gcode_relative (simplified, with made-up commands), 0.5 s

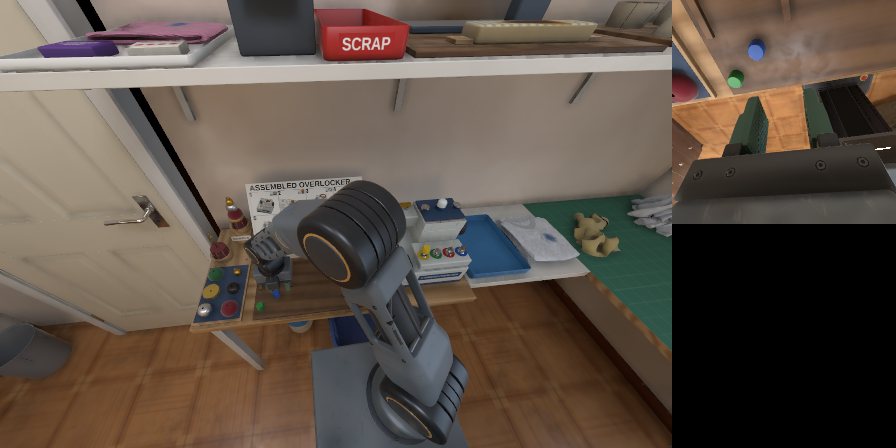R 368 277 132, 0 -2 -100, -3 -100 2, 39. Base. Camera 19 155 749, 68 -10 -73, -14 -99 0

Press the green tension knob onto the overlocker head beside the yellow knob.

G91 G1 X-6.5 Y73.6 Z-48.9 A0.6 B-0.1 C0.0 S39.3
